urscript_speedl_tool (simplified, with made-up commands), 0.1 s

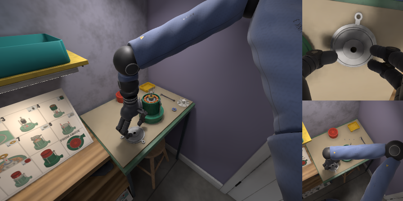R -87 474 396, 0 100 0, -64 -1 -77, 55, tips 0 -38 163, 15 40 168, -15 40 168. Base. Head -8 36. Camera 534, 0 60 80, 100 0 0

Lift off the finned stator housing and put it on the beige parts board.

speedl(in_tool([0.000, -0.002, -0.173, 0.06, 0.05, -0.43]), a=5)
rq_move(89)
set_thumb([0.000, -0.120, 0.005])
set_index([0.000, 0.098, 0.000])
set_middle([0.000, 0.098, 0.001])
set_base([0.000, 0.000, 0.00])
set_head([0.00, 0.00])
